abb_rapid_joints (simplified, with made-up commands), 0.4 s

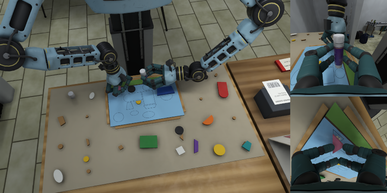R joints 58 39 -123 127 23 -65 -24, 220 -91 27, 13 13 -98, -70 71 0, 15, tips 19 -16 108, 19 15 109, -19 6 108, -19 -7 107. L joints 46 49 -116 100 5 38 112, 214 17 92, -18 -97 -17, -98 18 0, 16, tips 18 16 130, 19 -16 130, -19 -16 130, -19 16 130. Torso joints 801. Base. Camera 723 -53 805, -50 7 -86, 17 99 -2
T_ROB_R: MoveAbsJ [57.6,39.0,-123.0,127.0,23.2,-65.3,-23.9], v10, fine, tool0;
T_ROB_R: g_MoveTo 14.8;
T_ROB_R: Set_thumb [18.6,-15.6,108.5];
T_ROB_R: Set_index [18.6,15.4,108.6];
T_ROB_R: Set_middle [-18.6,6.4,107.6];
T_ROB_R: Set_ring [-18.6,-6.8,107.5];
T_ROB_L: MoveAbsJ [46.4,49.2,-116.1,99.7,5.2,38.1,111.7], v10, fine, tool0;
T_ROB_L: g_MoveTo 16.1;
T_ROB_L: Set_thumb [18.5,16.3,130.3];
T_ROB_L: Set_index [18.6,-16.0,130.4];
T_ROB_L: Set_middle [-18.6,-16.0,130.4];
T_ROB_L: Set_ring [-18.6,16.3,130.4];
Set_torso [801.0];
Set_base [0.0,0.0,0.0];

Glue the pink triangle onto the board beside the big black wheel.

T_ROB_R: MoveAbsJ [57.7,38.1,-124.5,124.8,23.1,-62.7,-27.4], v30, fine, tool0;
T_ROB_R: g_MoveTo 0.0;
T_ROB_R: Set_thumb [18.6,-14.4,107.2];
T_ROB_R: Set_index [18.6,12.6,107.2];
T_ROB_R: Set_middle [-18.6,5.0,106.5];
T_ROB_R: Set_ring [-18.6,-5.6,106.5];
T_ROB_L: g_MoveTo 1.0;
T_ROB_L: Set_thumb [18.6,-5.3,120.9];
T_ROB_L: Set_index [17.6,19.0,108.4];
T_ROB_L: Set_middle [-19.6,20.1,106.4];
T_ROB_L: Set_ring [-19.6,-20.7,105.5];
Set_base [-0.1,0.0,0.0];
